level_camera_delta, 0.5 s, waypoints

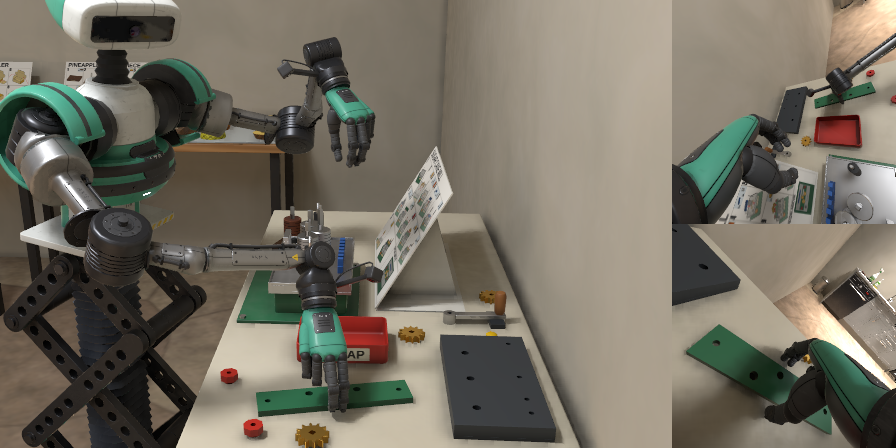R -3 671 1091, 0 100 0, 16 0 -99, 73, tips 15 3 125, 24 92 126, 6 90 125, -10 40 66, -21 39 59. L 21 356 1440, 0 100 0, -58 0 82, 33, tips 15 -23 125, 23 -71 125, 6 -71 125, -10 -40 66, -21 -39 60. Base. Camera 692, 0 33 95, 100 0 0

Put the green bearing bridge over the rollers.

R500507501500500500499t500499499i500499499m500501500r500500500l500500500 L500500500500500500501t500500500m500500500r500500500l500500500 B500500500
